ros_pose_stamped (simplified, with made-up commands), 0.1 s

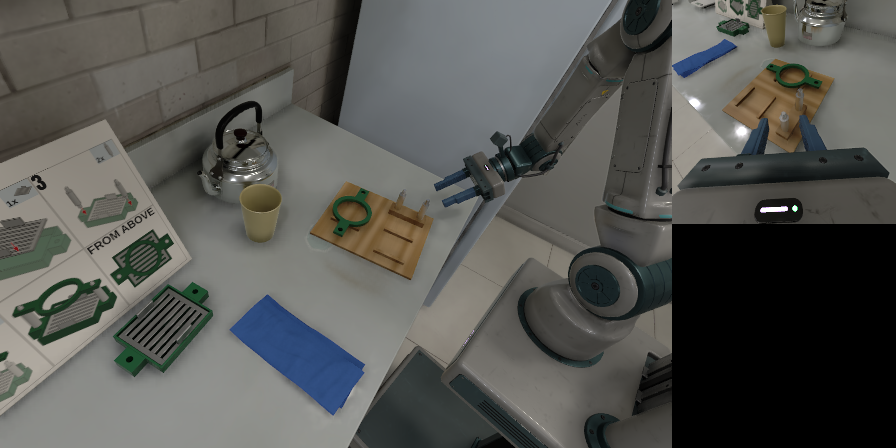R 400 -100 106, 49 65 -58, 80 -60 1, 44. Camera 228 601 646, 37 -58 -73, -73 -67 16
pose: {position: {x: 0.4003, y: -0.1005, z: 0.1057}, orientation: {x: -0.793, y: -0.400, z: -0.412, w: 0.201}}
gripper: {position: 0.0436}

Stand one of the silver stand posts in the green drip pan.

pose: {position: {x: 0.4021, y: -0.0983, z: 0.1016}, orientation: {x: -0.793, y: -0.401, z: -0.412, w: 0.201}}
